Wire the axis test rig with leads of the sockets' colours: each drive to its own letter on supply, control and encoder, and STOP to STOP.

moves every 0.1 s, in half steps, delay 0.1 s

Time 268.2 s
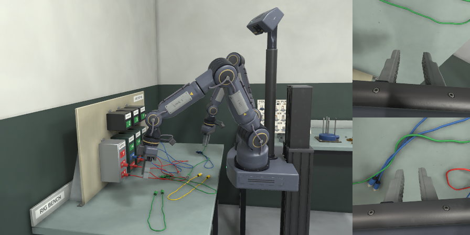C509 R542619701482598511448500414022e586491688 L466605531480598495524500403034e543504531

hold
hold
hold
hold
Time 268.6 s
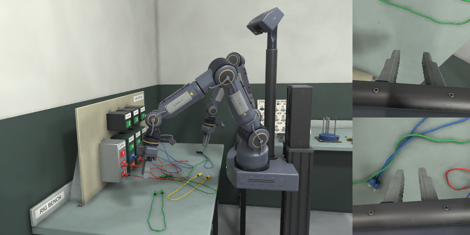C509 R542619701482598511448500414022e586491688 L466605531480598495524500403034e543504531

hold
hold
hold
hold
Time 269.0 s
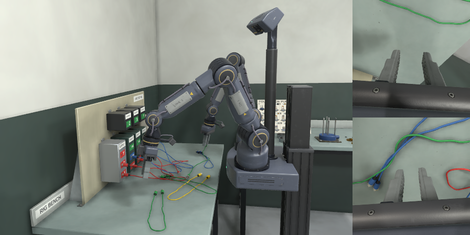C509 R542619701482598511448500414022e586491688 L466605531480598495524500403034e543504531

hold
hold
hold
hold
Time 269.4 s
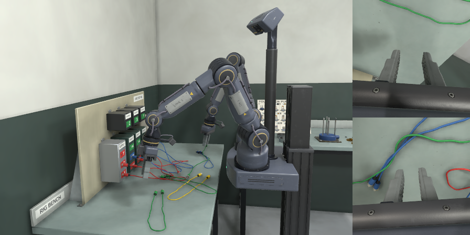C509 R542619701482598511448500414022e586491688 L466605531480598495524500403034e543504531

hold
hold
hold
hold
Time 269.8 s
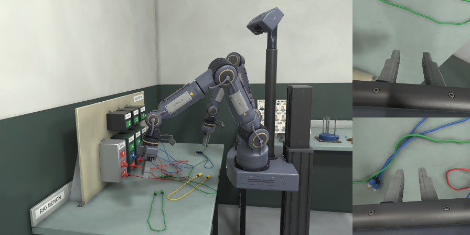C509 R542619701482598511448500414022e586491688 L466605531480598495524500403034e543504531

hold
hold
hold
hold
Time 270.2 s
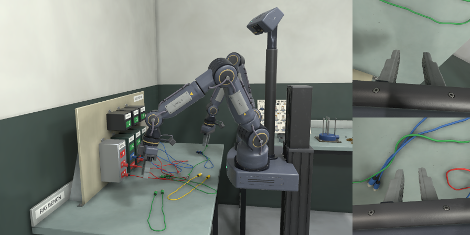C509 R542619701482598511448500414022e586491688 L466605531480598495524500403034e543504531

hold
hold
hold
hold
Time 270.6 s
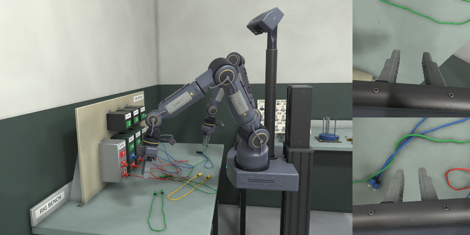C509 R542619701482598511448500414022e586491688 L466605531480598495524500403034e543504531

hold
hold
hold
hold
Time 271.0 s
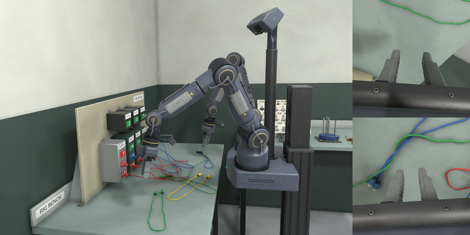C509 R542619701482598511448500414022e586491688 L466605531480598495524500403034e543504531

hold
hold
hold
hold
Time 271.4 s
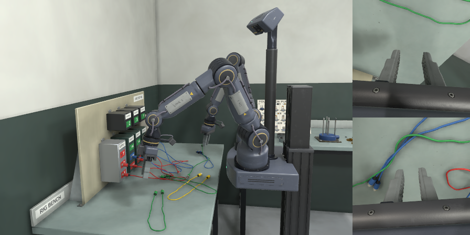C509 R542619701482598511448500414022e586491688 L466605531480598495524500403034e543504531

hold
hold
hold
hold
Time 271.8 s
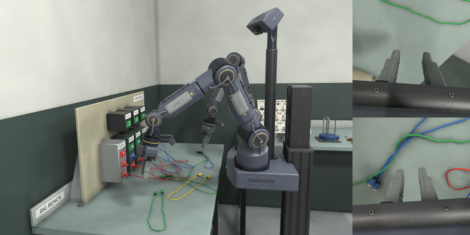C509 R542619701482598511448500414022e586491688 L466605531480598495524500403034e543504531

hold
hold
hold
hold
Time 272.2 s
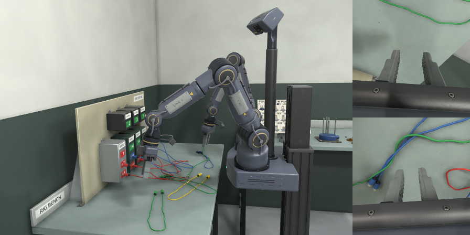C509 R542619701482598511448500414022e586491688 L466605531480598495524500403034e543504531

hold
hold
R479500486501480502512
R453504471502458506500
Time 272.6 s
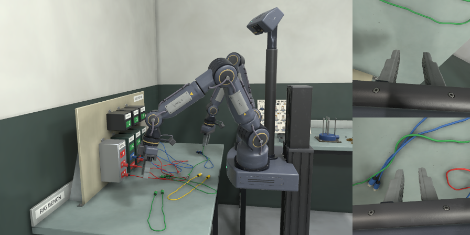C509 R540619699481598510453500411022e585491689 L466605531480598495524500403034e543504531

R432508456502440508500
R423508447503428510500
R418508440501422510500
R420510437499420511500
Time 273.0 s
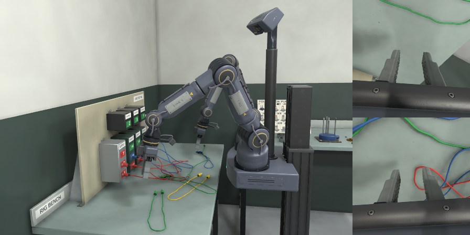C509 R526621690474596502495500400034e578494691 L466605531480598495524500403034e543504531

R428510437497420511500
R436510436495420512500
R446508435493422511500
R454508433492420509500
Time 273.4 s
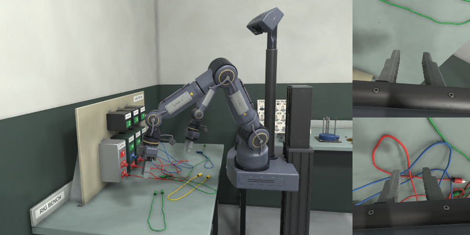C509 R510623676471594482552500415034e569502702 L466605531480598495524500403034e543504531

R461510430492420509500e462580573
R469510428490420507500e455588564
R477508427489420505500e450590549
R484508428489420504500
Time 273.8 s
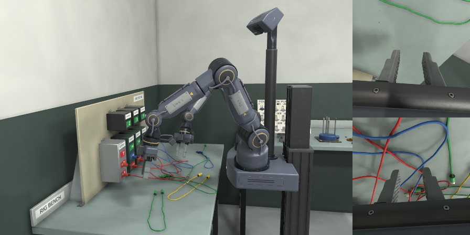C509 R502625661483591462591499459034e561518717 L466605531480598495524500403034e544504531

R489508430489422504500
R492508435490428503500
R497506449492442500500
R499504463494456500500
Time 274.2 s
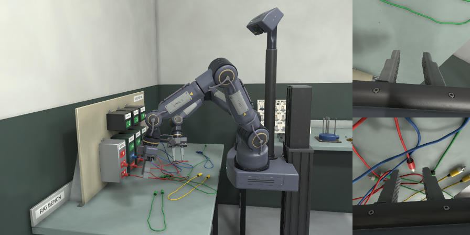C509 R499628646509587452599500517034e546539720 L466605531480598495524500403034e544504531

R500502479496476499500
R502500493500492500500
hold
hold
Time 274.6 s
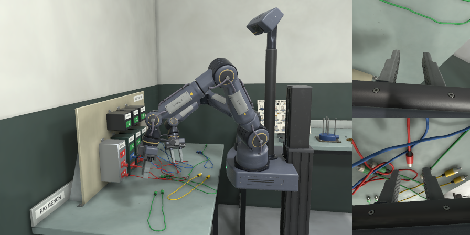C509 R499628643514587452596500528034e543542718 L466605531480598495524500403034e544504531

hold
hold
hold
R501498502
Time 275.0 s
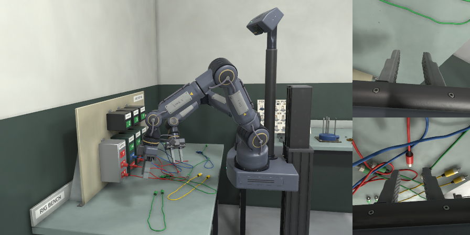C509 R499628643514587452596500528034e543542718 L466605531480598495524500403034e544504531

hold
R503498501
hold
hold
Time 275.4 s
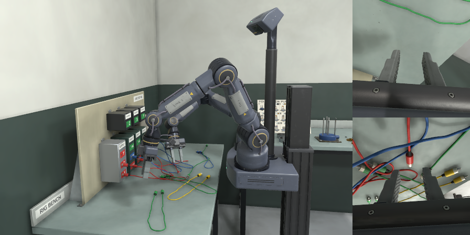C509 R499628643514587452596500528034e543542718 L466605531480598495524500403034e544504531

hold
hold
hold
hold
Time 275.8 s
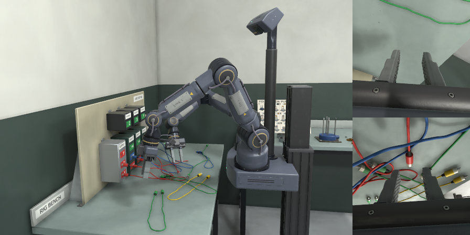C509 R499628643514587452596500528034e543542718 L466605531480598495524500403034e544504531

hold
hold
hold
hold
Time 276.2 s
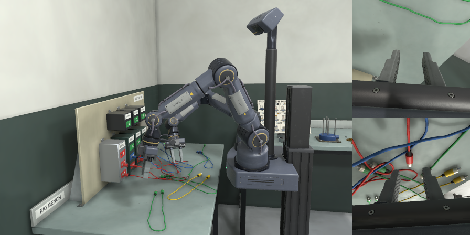C509 R499628643514587452596500528034e543542718 L466605531480598495524500403034e544504531

hold
hold
hold
R502502499498500501492
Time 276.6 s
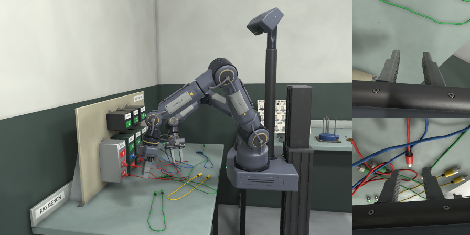C509 R499628643514587452596500528034e543542718 L466605531480598495524500403034e544504531

R502520493498504501500
R503538484500508500500
R505544482500508500500
R505542482
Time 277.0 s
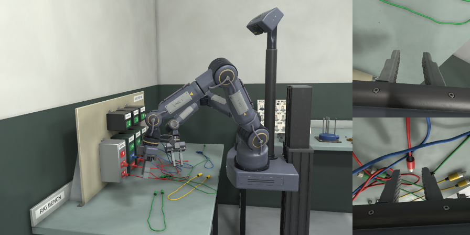C509 R499634641512586451597500524026e542544718 L466605531480598495524500403034e544504531

R505534484
R505528484
R505516490
hold
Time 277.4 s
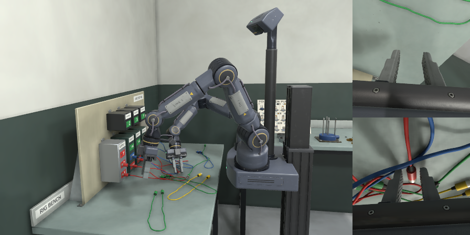C509 R500640637512586451597500523026e538548716 L466605531480598495524500403034e544504531

R504504499500500500474
hold
hold
hold
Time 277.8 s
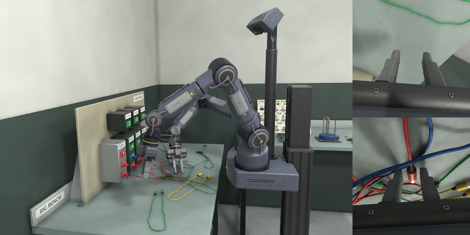C509 R500640637511586451597501523025e538548716 L466605531480598495524500403034e544504531

hold
R505504503
hold
hold
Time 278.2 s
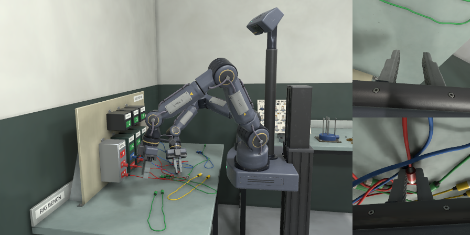C509 R500640637511586451597501523014e538548716 L466605531480598495524500403034e544504531

hold
R503470501501508497500
R496436495501520497500
R479414473501540496500
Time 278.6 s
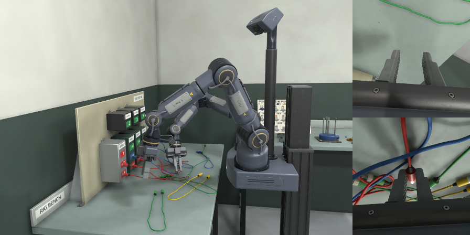C509 R499636637510586450598500519014e539547716 L466605531480598495524500403034e544504531

R462410453500558494500
R447426437500568494500
R439446427498574492500
R436456423498576492500
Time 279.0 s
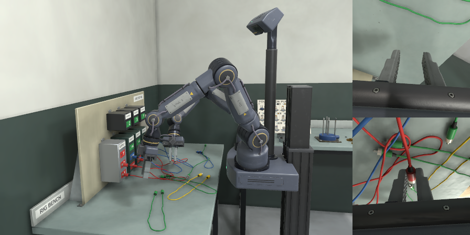C509 R490620626492587451597495476014e541530707 L466605531480598495524500403034e544504531

R435454426496576493500
R438456429494574495500
R438456429494576495500
R438456429494576495500
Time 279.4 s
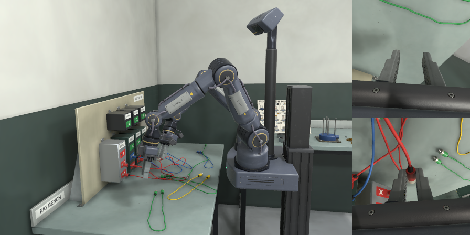C509 R474610608468586460563488423013e540514675 L466605531480598495524500403034e544504531

R438456429494576495500
R439456431493576498500
R438458436494574500500e518512364
R433472454494564500500
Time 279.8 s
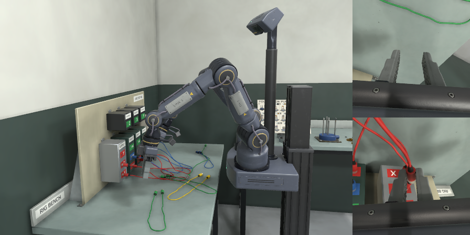C509 R462602595454585476520483403013e544510651 L466605530480598495524500403034e544504531

R426488471494554500500
R431504492496538501500
R440508504497524503500
R465506509499512503500
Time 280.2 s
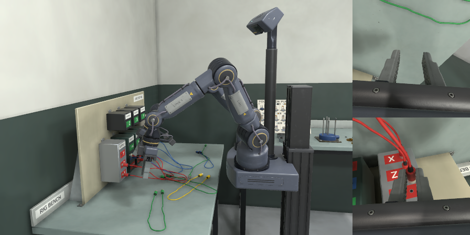C509 R445600590448585491483480404013e540523632 L466605531480598495524500403034e543503531

hold
R503498501500500500500
hold
hold
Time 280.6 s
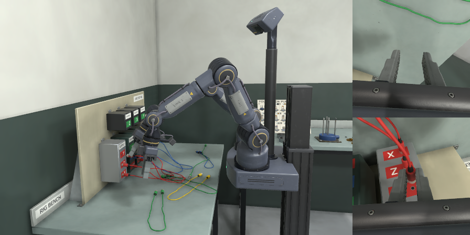C509 R443600590447585492482480404013e539524631 L466605531480598495524500403034e544503531

hold
hold
hold
hold
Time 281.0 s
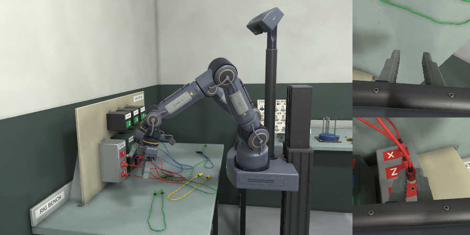C509 R443601590447585492482480404013e539524632 L466605531480598495524500403034e544503531

hold
R489496505
R476492510499502503500
R473494508
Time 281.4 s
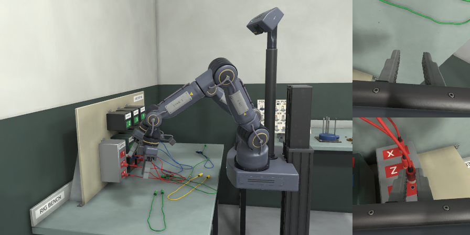C509 R442600590447585492481480404013e538525632 L466605531480598495524500403034e543503531

R479496507
R483496505
R483496505
R477498507
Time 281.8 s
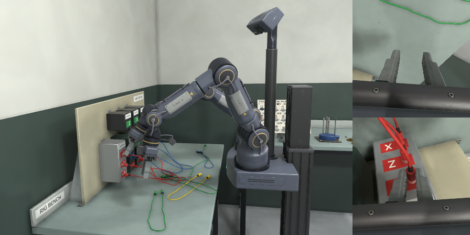C509 R437600591448585492481479404013e535530632 L466605531479598495524500403034e544503531

R473498508
R475498508
R483498505
R491498505
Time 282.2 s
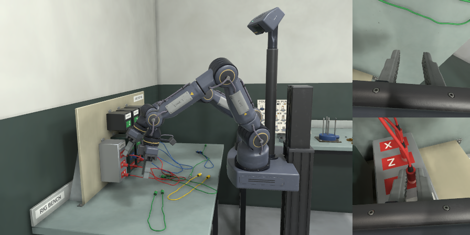C509 R436600592449586492481480404013e533532633 L466605531479598495524500403034e543504531

R501498502
hold
R501498502
hold
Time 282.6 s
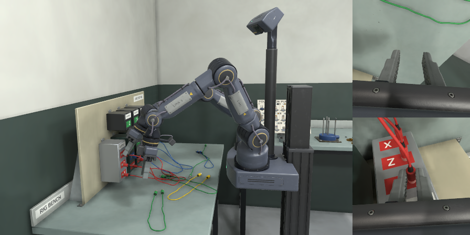C509 R436600592447585492481479404013e534531633 L466605531480598495524500403034e543504531

hold
R501498502501500502521
hold
hold
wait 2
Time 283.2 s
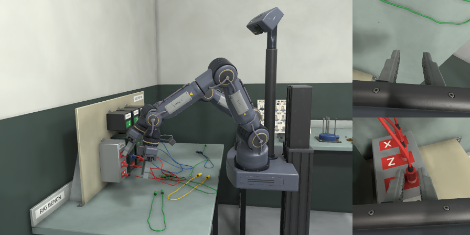C509 R436600592447584492481479404034e534530632 L466605531480598495524500403034e543503531

hold
R507492502
R523468507499504498500
R542444520501510497500
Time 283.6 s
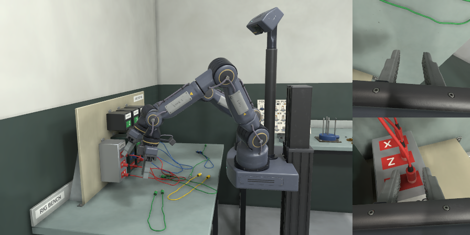C509 R437599592447584493481479404034e536528633 L466605531480598495524500403034e544503531

R560444550503514497500
R568462584503518495500
R564488610503520495500
R559512622505518494500
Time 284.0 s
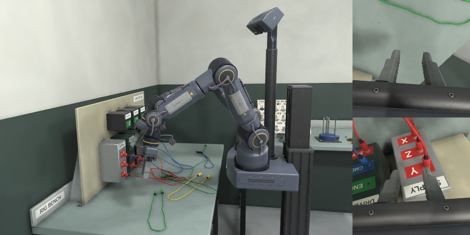C509 R449589604448586500469481407034e547511639 L466605531480598495524500403034e543503531

R553524624505518494500
R553524624503518495500
R555526621502518493500
R555526623502518493500
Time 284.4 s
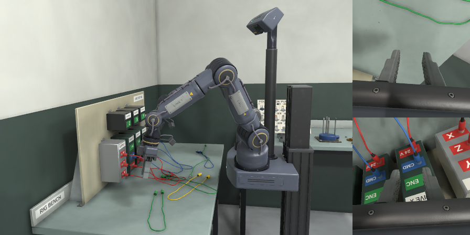C509 R459593627451587507458484410034e552504646 L466605531480598495524500403034e543503531

R558524620503518495500
R562524617503518495500
R568524617503518495500
R569524615503518495500
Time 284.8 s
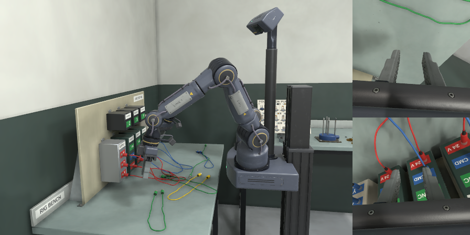C509 R473600656457589515445488418034e559498657 L466605531480598495524500403034e543503531

R574524609503516495500
R578524608502516493500
R581522605502516493500
R584522602501516496500
